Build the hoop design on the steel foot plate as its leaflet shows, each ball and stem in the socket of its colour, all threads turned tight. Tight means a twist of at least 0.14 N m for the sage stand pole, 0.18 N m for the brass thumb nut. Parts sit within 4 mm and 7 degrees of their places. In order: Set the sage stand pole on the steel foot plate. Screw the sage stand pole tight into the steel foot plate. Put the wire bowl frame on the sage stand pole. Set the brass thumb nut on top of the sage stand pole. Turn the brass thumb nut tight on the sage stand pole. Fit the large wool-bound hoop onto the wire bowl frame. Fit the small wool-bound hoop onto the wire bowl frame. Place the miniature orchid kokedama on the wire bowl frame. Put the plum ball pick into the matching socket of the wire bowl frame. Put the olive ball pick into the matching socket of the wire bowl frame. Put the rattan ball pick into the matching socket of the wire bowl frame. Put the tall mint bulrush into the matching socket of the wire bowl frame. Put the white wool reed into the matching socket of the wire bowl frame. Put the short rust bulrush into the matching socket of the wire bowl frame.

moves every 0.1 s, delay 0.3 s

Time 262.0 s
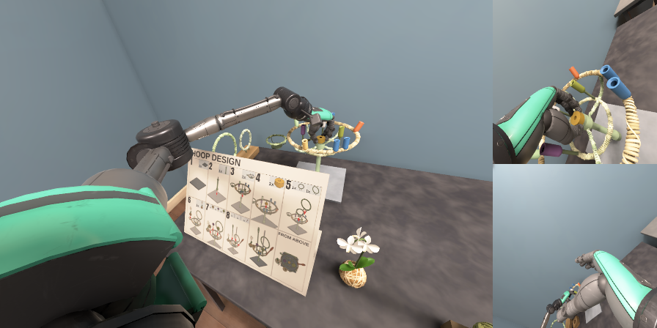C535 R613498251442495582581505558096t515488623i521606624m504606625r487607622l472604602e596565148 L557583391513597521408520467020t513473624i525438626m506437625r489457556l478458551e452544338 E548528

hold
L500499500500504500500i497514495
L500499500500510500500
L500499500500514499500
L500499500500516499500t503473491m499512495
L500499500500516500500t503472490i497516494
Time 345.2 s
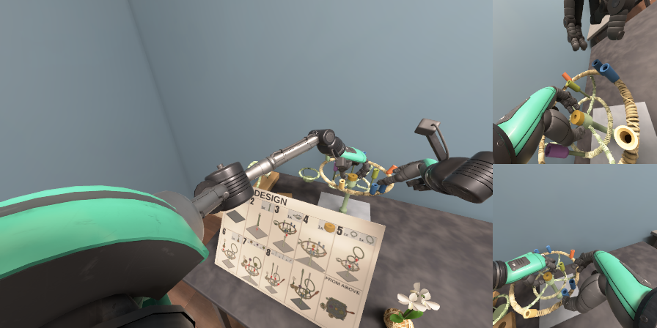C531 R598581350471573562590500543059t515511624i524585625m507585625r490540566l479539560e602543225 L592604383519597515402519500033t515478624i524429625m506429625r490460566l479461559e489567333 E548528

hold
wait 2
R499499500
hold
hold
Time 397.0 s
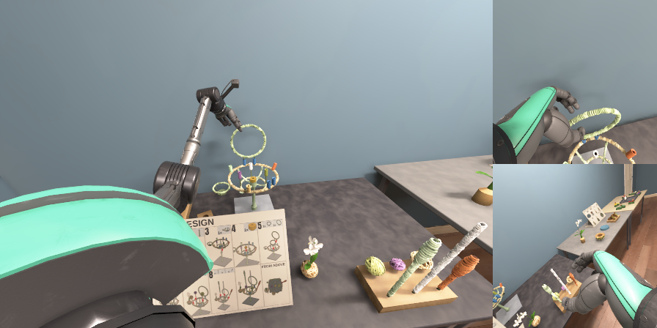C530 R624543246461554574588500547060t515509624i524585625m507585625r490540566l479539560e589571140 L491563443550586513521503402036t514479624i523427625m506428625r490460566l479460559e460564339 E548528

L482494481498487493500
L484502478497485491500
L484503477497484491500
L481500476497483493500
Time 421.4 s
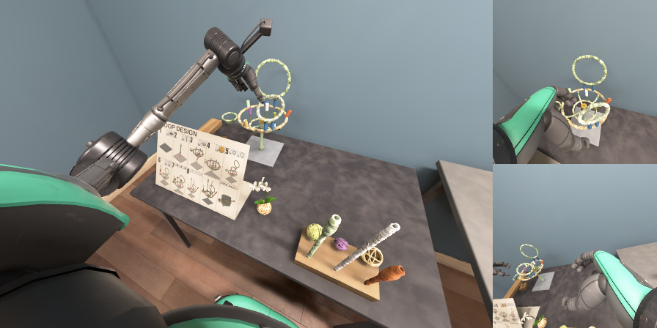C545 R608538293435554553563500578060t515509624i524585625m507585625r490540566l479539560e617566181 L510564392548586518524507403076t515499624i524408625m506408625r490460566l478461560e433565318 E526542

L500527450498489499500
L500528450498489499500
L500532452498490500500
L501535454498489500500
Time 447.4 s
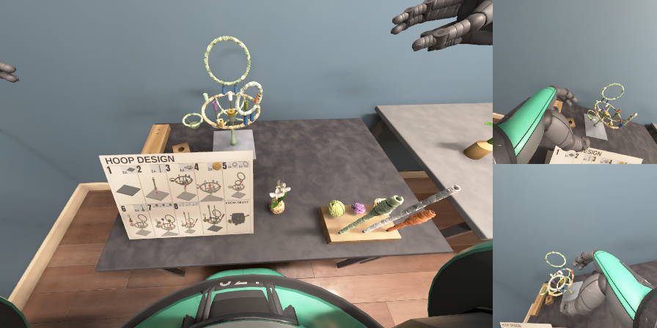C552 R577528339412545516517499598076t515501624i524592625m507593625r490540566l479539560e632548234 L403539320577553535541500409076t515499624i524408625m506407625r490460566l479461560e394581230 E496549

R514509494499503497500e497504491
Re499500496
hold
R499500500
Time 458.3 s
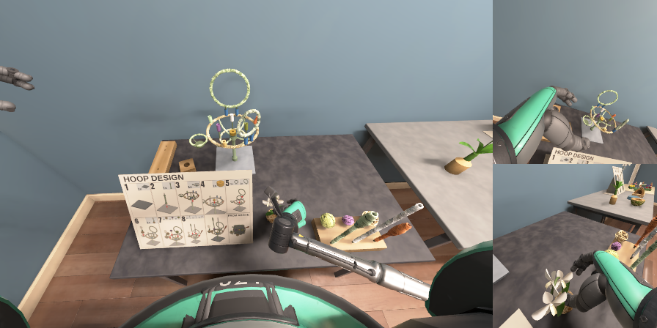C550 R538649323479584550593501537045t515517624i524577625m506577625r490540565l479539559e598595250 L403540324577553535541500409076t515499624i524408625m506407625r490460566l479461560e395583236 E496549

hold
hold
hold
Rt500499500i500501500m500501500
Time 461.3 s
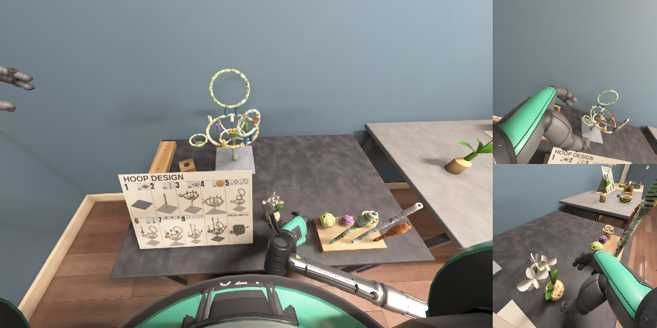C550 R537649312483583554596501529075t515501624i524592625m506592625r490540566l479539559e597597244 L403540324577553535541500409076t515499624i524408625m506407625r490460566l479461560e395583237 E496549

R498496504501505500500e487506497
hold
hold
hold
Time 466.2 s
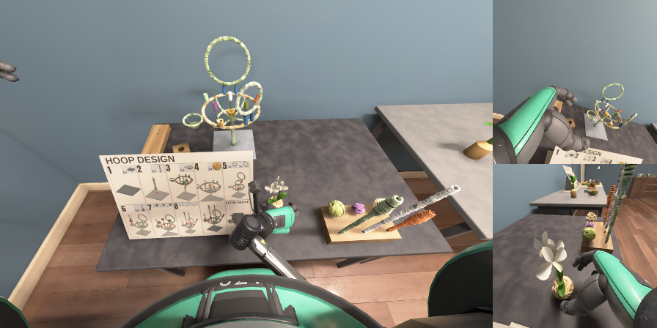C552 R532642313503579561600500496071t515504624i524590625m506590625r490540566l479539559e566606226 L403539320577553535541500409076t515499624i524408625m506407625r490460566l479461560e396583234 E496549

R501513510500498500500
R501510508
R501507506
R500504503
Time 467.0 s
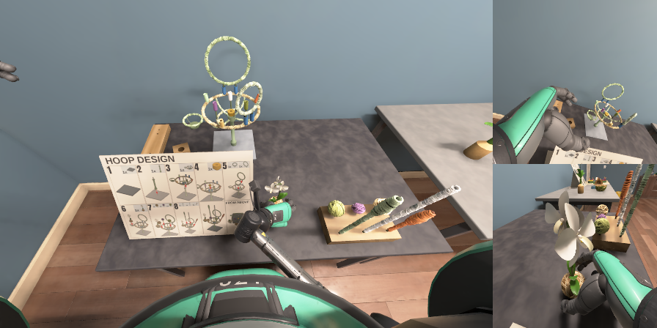C552 R532652320500579562600500500070t515505624i524589625m506590625r490540566l479539559e565607230 L403539320577553535541500409076t515499624i524408625m506407625r490460566l479461560e395583234 E496549

Rt500512500i500488500m500489500
Rt500512500i500487500m500488500
Rt500511500i500493500m500489500
Rt500503500i499500500m500499500
Rt501511499i499498500m500496499r500500497l500501498
Rt501519497i499494499m500492497l501500497
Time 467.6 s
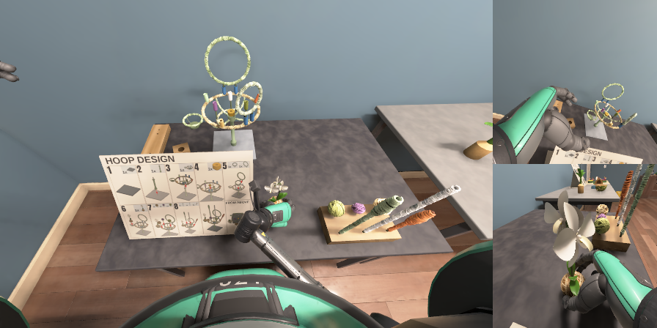C552 R532652320500579562600500500052t515513624i524579625m506581625r490540566l479539559e565607230 L403539320577553535541500409076t515499624i524408625m506407625r490460566l479461560e395583234 E496549

Rt501518497r500500497
Rt500520496i500490498m500487497r500500497l501501497
Rr500500497l501500497
Rm499487498
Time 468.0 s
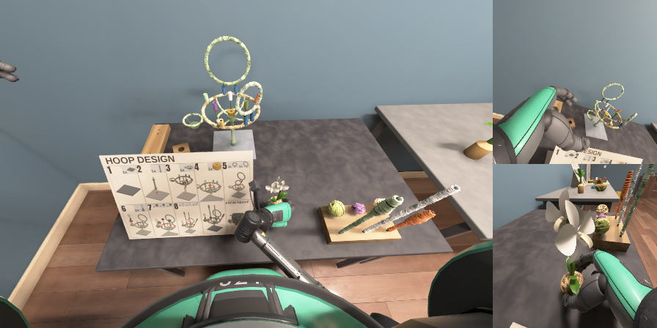C552 R532652320500579562600500500048t516516624i523577625m506581626r490540564l479539558e565607230 L403539320577553535541500409076t515499624i524408625m506407625r490460566l479461560e396583234 E496549

Ri499491499r500500497l500500498
hold
R500499500
Rm500487497r500501498l500501499
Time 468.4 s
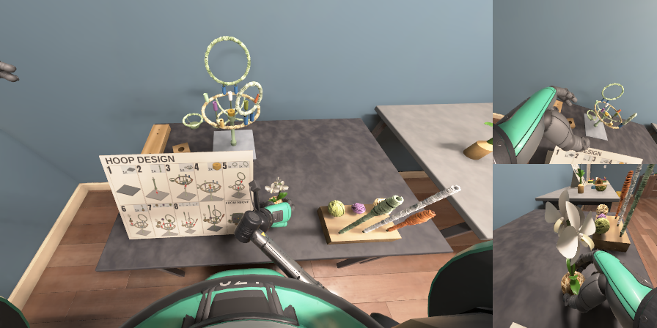C552 R532652320500579562600500500047t515516624i524576625m507581625r490540560l480539554e565607230 L403539320577553535541500409076t515499624i524408625m506407625r490460566l479461560e395583234 E496549

R500497500e503500503
R500495500
R500493500t502520497r499501499l500501499
R500492500
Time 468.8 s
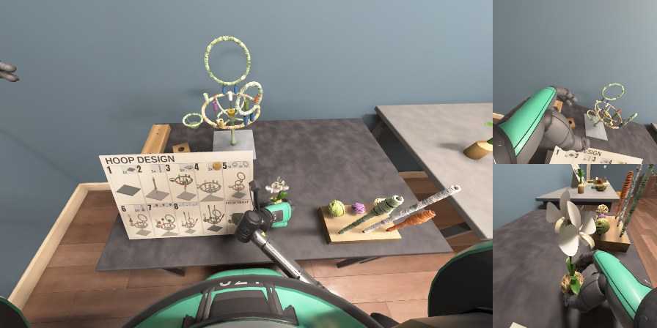C552 R532651320500579562600500500047t515516624i524576625m506580625r490541558l479540552e565607230 L403539320577553535541500409076t515499624i524408625m506407625r490460566l479461560e395583234 E496549

R500492500
R500492500r500501499l500501499
R500494500
hold
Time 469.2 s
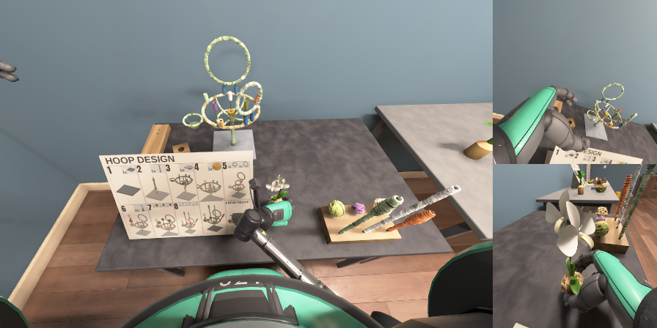C552 R532648320500579562600500500047t515516624i524576625m506580625r490542557l478541551e566607231 L403539320577553535541500409076t515499624i524408625m506407625r490460566l479461560e395583234 E496549

hold
hold
R500490500
R501481502500499500500
R502474508502496501500
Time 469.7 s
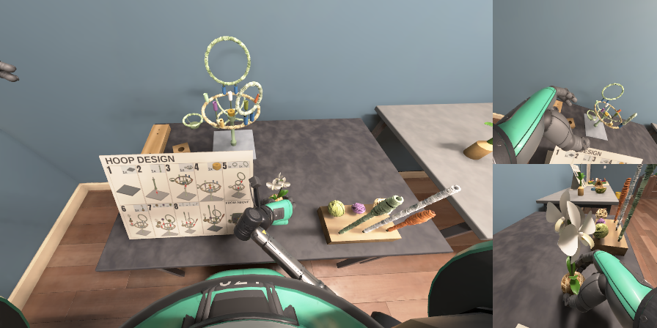C552 R532647320500579562600500500047t515516624i524576625m506580625r490542556l478542551e566607231 L403539320577553535541500409076t515499624i524408625m506407625r490460566l479461560e395583234 E496549

R503469515504493502500
R504463523506490504500e518498510
R505459529507488504500e521497514
R504456529507487504500e519497515
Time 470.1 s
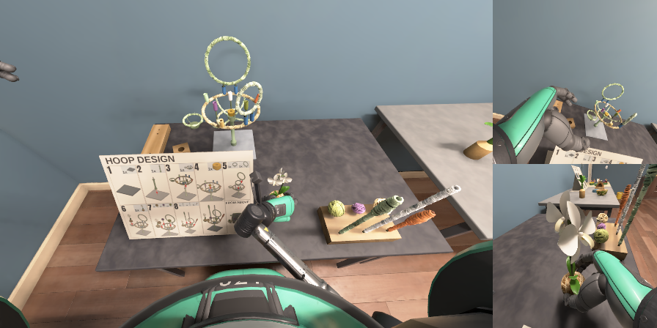C552 R533640322498578563600500502047t515516624i524576625m506580625r490542556l478542551e567606231 L403539320577553535541500409076t515499624i524408625m506407625r490460566l479461560e396583234 E496549

R501453527507487504500e515497516
R498451524506489504500e510497518
R495449521505490504500e504497520
R493448517505490503500e499498522
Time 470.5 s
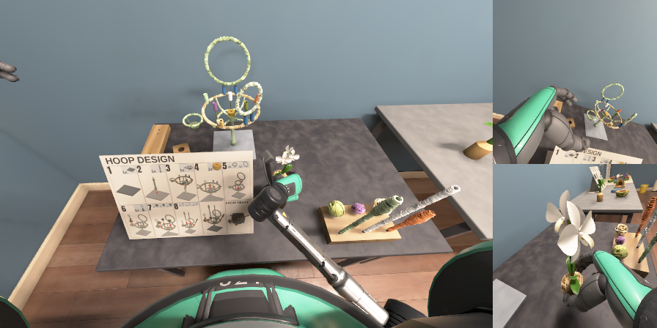C552 R533623333483572568598505519047t515516624i524576625m506580625r490542556l478542551e574606236 L403539320577553535541500409076t515499624i524408625m506407625r490460566l479461560e395583234 E496549

R492448515504491502500e496498525
R491448513504492503500e492497529
R490447513504492503500t500520496r500501500e488495531
R487449513503491502500e486493533
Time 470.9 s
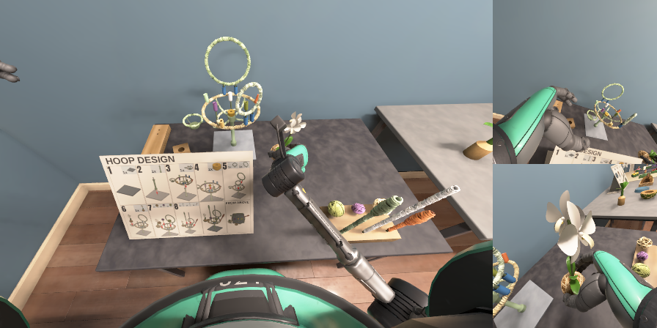C552 R531601342468565569593508535047t515516624i524576625m506580625r490542556l478542551e576605245 L403539320577553535541500409076t515499624i524408625m506407625r490460566l479461560e396583234 E496549

R483451514504490502500e486489536
R474457515505487501500e496484540
R466466516505485500500e497483537
R459478516505483500500e494486528
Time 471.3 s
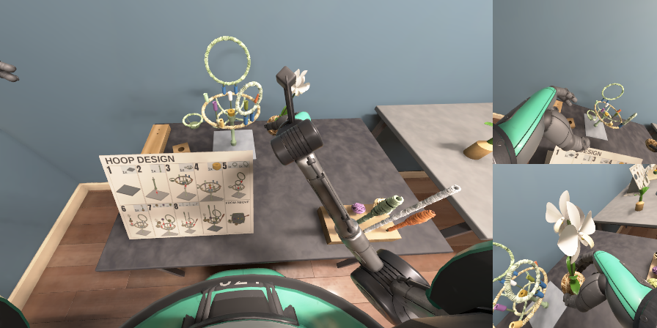C552 R526579348458560567588510547047t515516624i524576625m506580625r490543556l478542551e572602258 L403539320577553535541500409076t515499624i524408625m506407625r490460566l479461560e395583234 E496549

R454489515505482499500e500485524
R451499513505482498500e501487519
R450506513505481498500e495491513
R448510513504481497500e496489515
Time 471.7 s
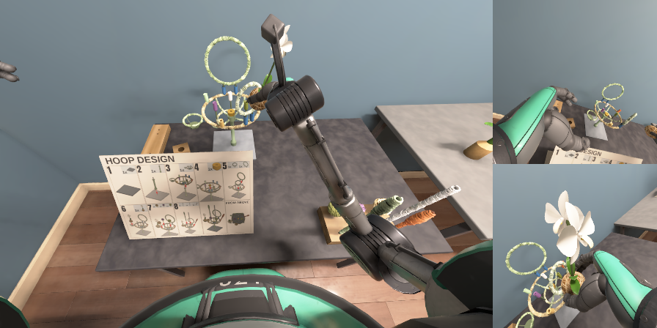C552 R512564355444556561576506565047t514516624i524576625m506580625r490543556l478542551e569596273 L403539320577553535541500409076t515499624i524408625m506407625r490460566l479461560e395583234 E496549

R449511514504481497500e498484519
R451513516503482496500e499479523
R453516519501482495500e495476525
R457519524499483492500e487476524
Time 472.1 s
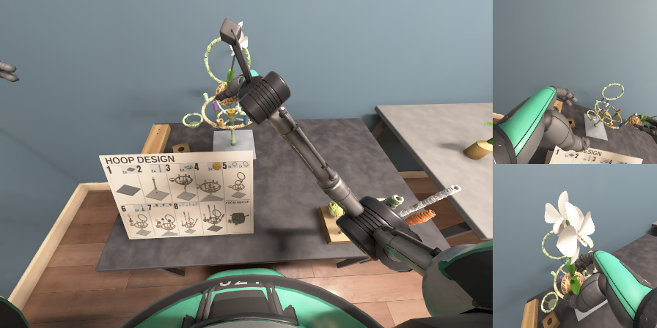C552 R490565360431555547556499583047t514516624i524576625m506580625r490543556l478542551e567591281 L403539320577553535541500409076t515499624i524408625m506407625r490460566l479461560e395583234 E496549

R462521527498484490500e480477522
R469523528496486489500e476476519
R476524529494488489500e474474517
R482524526495491490500t502520496e475475514
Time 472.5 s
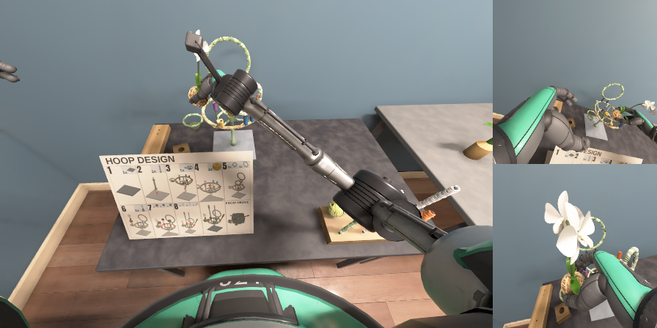C552 R469571368426560530532494594047t514516624i524576625m506580625r490543556l478542551e564581291 L403539320577553535541500409076t515499624i524408625m506407625r490460566l479461560e395583234 E496549

R486526522496493490500e474480509
R490526516497495493500e478486505
R493525510497497495500e486489503
R497522506e493493502
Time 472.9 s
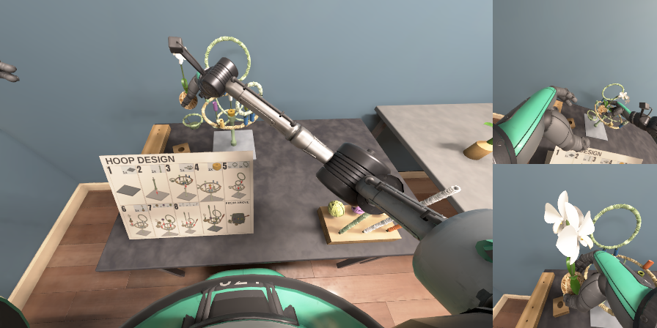C552 R458582379433573512514497599047t514516624i524576625m506580625r490543556l478542551e554570299 L403539320577553535541500409076t515499624i524408625m506407625r490460566l479461560e396583234 E496549

R499517503500500499500e498498501
R500509500
hold
hold
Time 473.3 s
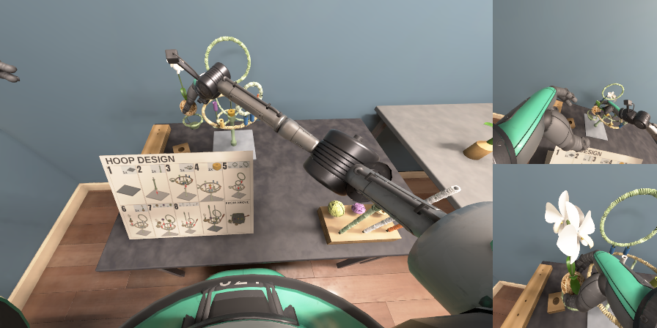C552 R455592384438579505508500600047t515516624i524576625m506580625r490543556l478542551e547565300 L403539320577553535541500409076t515499624i524408625m506407625r490460566l479461560e396583234 E496549

hold
hold
R501501500
R501501500501500500500
R501501500502500501500
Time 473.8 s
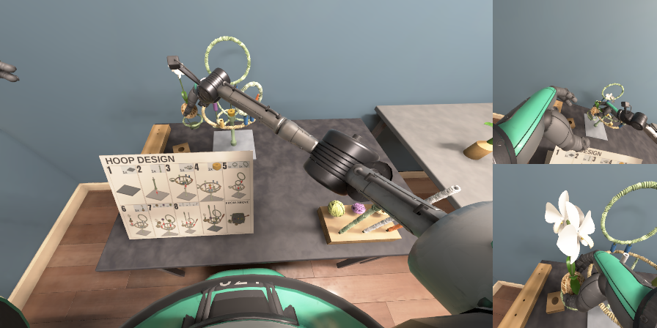C552 R455594384438579505508500600046t515516624i524576625m506580625r490543556l478542551e547565300 L403539320577553535541500409076t515499624i524408625m506407625r490460566l479461560e396583234 E496549

R501501499502500501500
R501501500502500500500
R501501500502500500500
R501501499502500501500
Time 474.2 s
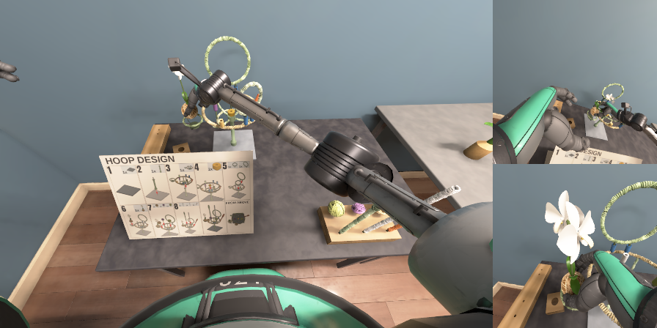C552 R455595384438578507508498600046t515516624i524576625m506580625r490543556l478542551e547566300 L403539320577553535541500409076t515499624i524408625m506407625r490460566l479461560e396583234 E496549

R501501499502500501500
R501501500
R501501500502500501500
R501502499
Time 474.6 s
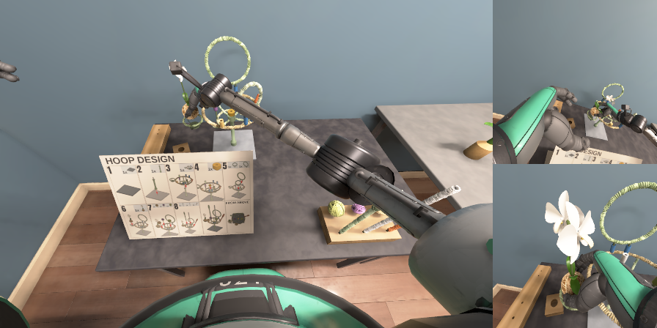C552 R455595384437577509508495600046t515516624i524576625m506580625r490543556l478542551e549567300 L403539320577553535541500409076t515499624i524408625m506407625r490460566l479461560e396583234 E496549

R501502499502500500500
R501501500502500500500
R501501500502500501500
R501503499
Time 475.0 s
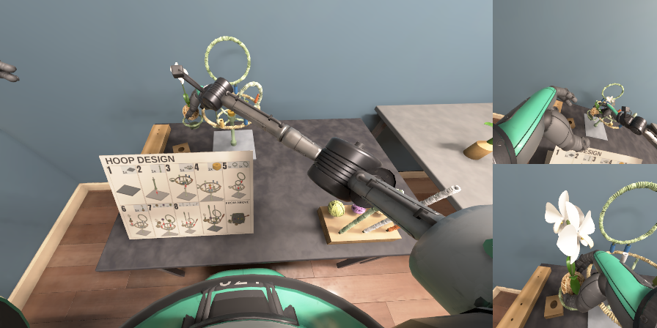C552 R455596384437577511508493599046t515516624i524576625m506580625r490543556l478542551e549569299 L403539320577553535541500409076t515499624i524408625m506407625r490460566l479461560e396583234 E496549

R501505499
R500506500
R500505500
R500505500
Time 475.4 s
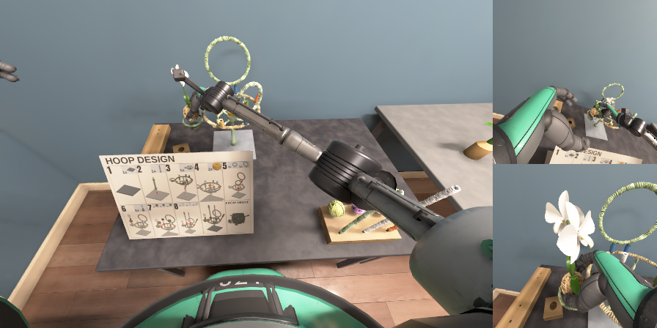C552 R456597384436576512508491599046t515516624i524576625m506580625r490543556l478542551e550570298 L403539320577553535541500409076t515499624i524408625m506407625r490460566l479461560e396583234 E496549

R500505500
R500505500
R500504500
R500505500
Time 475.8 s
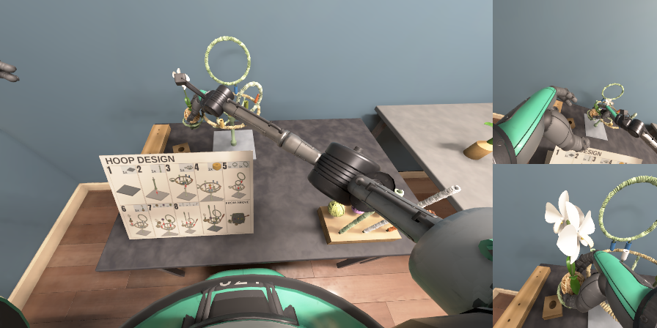C552 R456600384436576512508491599046t515516624i524576625m506580625r490543556l478542551e550571298 L403539320577553535541500409076t515499624i524408625m506407625r490460566l479461560e396583234 E496549

R500505499
R500505499
R500504500
R500504500
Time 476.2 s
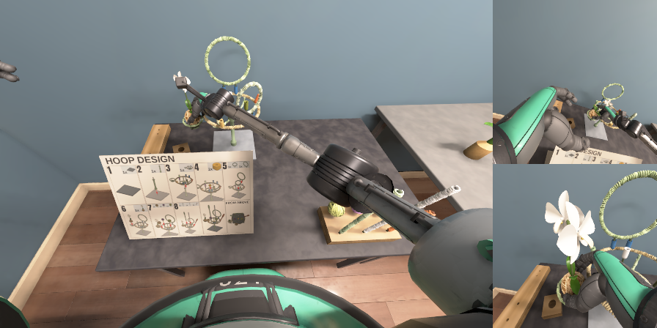C552 R456602384436576512508491599046t515516624i524576625m506580625r490543556l478542551e549571297 L403539320577553535541500409076t515499624i524408625m506407625r490460566l479461560e396583234 E496549

R500499500
R500499500
hold
hold
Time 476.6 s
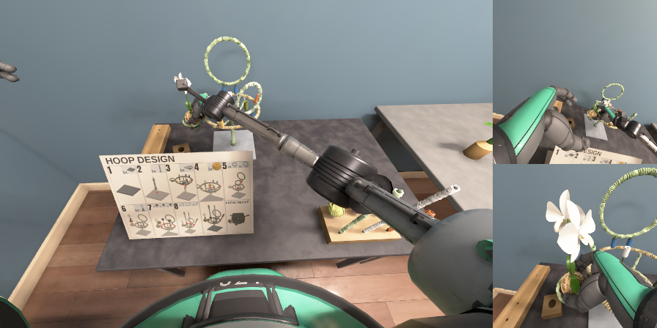C552 R456603384436576513508490599046t516516624i524576625m506580625r490543556l478542551e549572297 L403539320577553535541500409076t515499624i524408625m506407625r490460566l479461560e395583234 E496549

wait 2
E499500
E485500
E458501
E424502
E393503
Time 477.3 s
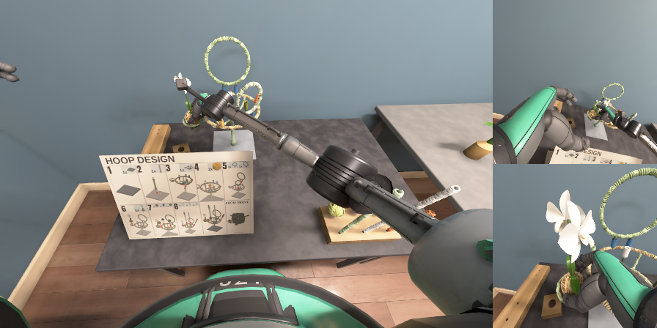C552 R456603384436576512508491599046t516516624i524576625m506580625r490543556l478542551e549572297 L403539320577553535541500409076t515499624i524408625m506407625r490460566l479461560e396583234 E496549

E372503
E367503
E378503
E403502
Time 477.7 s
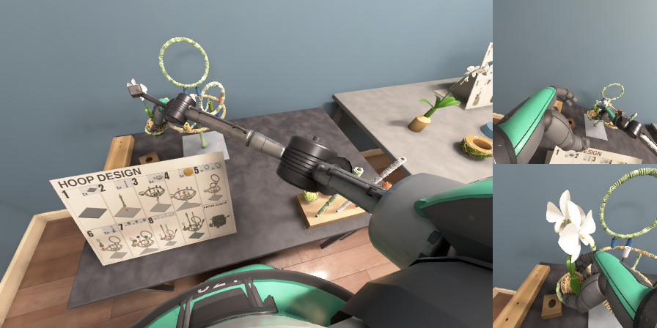C552 R418603367435576496483491598046t516516624i524576625m506580625r490543556l478542551e531572306 L384539291566553553563500422076t515499624i524408625m506407625r490460566l479461560e398583206 E481549

E439501
hold
hold
hold
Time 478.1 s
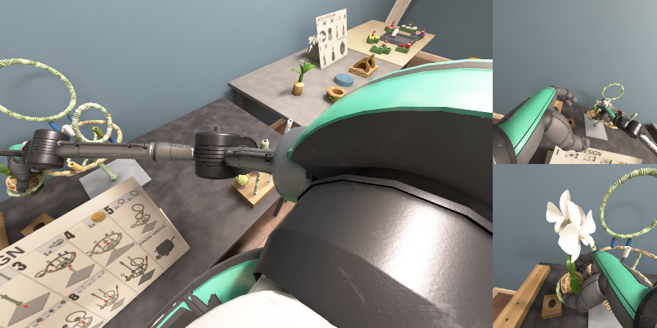C552 R362603305446576464435491576046t516516624i524576625m506580625r490543556l478542551e489571310 L370539222530553579594500465076t515499624i524408625m506407625r490460566l479461560e426583156 E451550

hold
Rt499519497i498491499m501487497
hold
hold
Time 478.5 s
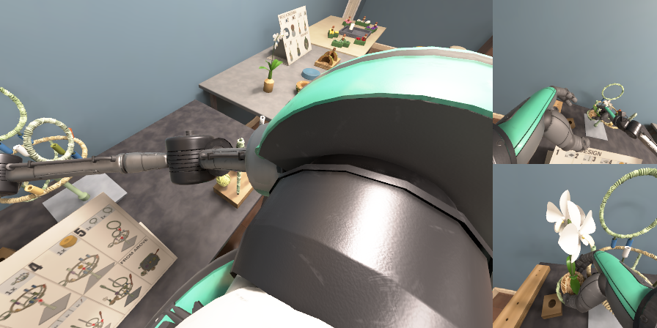C552 R355603289450576458428491569046t516516624i524576625m506580625r490543556l478542551e481572308 L372539208521553582597500475076t515499624i524408625m506407625r490460566l479461560e434583148 E445550

Re499494506
R501500499e498486512
Re497482514
R501501500e496481513
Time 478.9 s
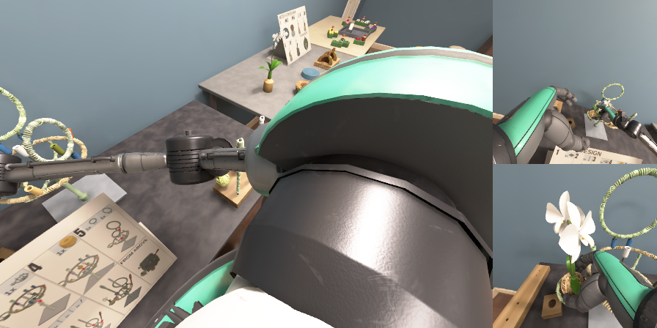C552 R355603289450576458428491569046t515516624i523576626m508580625r490543556l478542551e481572308 L372539208521553582597500475076t515499624i524408625m506407625r490460566l479461560e434583148 E445550

Re496480511
Re496479509
Re495479507
R501501500
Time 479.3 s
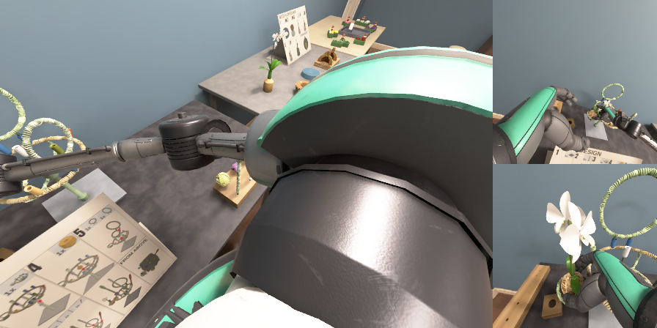C552 R355602289450576458428490569046t515517624i523576626m508580625r490543556l478542551e480565313 L372539208521553582597500475076t515499624i524408625m506407625r490460566l479461560e434583148 E445550

hold
hold
R500501500
hold
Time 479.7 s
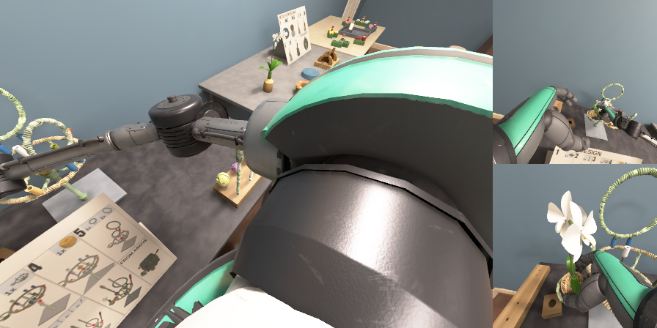C552 R355603289450576458428491569046t515517624i523576626m508580625r490543556l478542551e478557316 L372539208521553582597500475076t515499624i524408625m506407625r490460566l479461560e434583148 E445550

R500500500500500500500
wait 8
Rt500511499i500495499m499493499
Rt500501500i500499500m500499500
Rt500499500i500501500m500501500
Rt500498500i499502500m500501500
R500501500501500500500t499498500i499502500m500502500
